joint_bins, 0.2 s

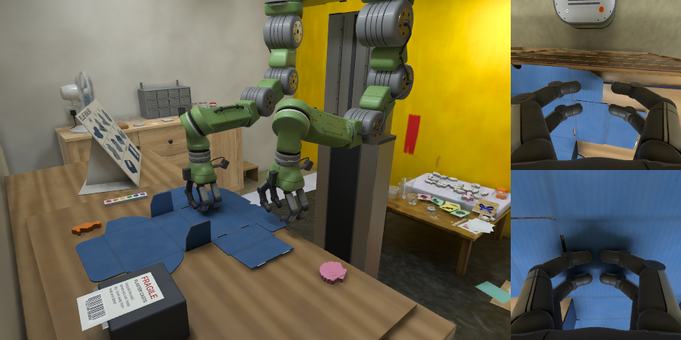R joints -19 5 55 34 38 -113 -33, 537 -35 14, 1 1 -100, 0 100 1, 10, tips 18 -13 132, 18 14 132, -18 13 132, -18 -13 132. L joints 3 -24 60 73 62 -139 -37, 436 185 48, 0 -14 -99, 0 99 -14, 39, tips 18 27 131, 18 -27 131, -18 -27 131, -18 27 131. Torso joints 778. Base. Camera 946 735 442, -58 -74 -34, -78 62 -2

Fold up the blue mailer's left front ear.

128 128 128 128 128 128 128 26 128 130 127 128 126 127 128 127 127 128 130 127 128 129 128 128 128 128 128 78 128 128 128 128 128 128 128 128 128 128 128 128 128 128 128 128
